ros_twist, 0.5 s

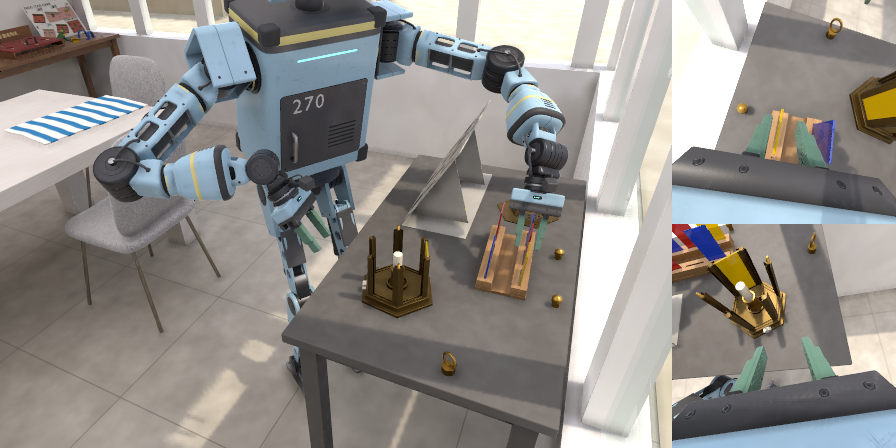R 381 -196 174, 46 36 -81, 62 -79 0, 50. L 625 218 136, 32 -46 -83, -82 -57 0, 32. Base. Camera 1179 -611 806, -72 42 -55, 52 85 -4

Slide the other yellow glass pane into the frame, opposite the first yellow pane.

right_twist: {linear: {x: 0.000, y: 0.000, z: 0.000}, angular: {x: 0.00, y: 0.00, z: 0.00}}
right_gripper: {position: 0.050}
left_twist: {linear: {x: 0.000, y: 0.002, z: -0.050}, angular: {x: 0.00, y: 0.00, z: 0.00}}
left_gripper: {position: 0.032}
cmd_vel: {linear: {x: 0.000, y: 0.000}, angular: {z: 0.000}}
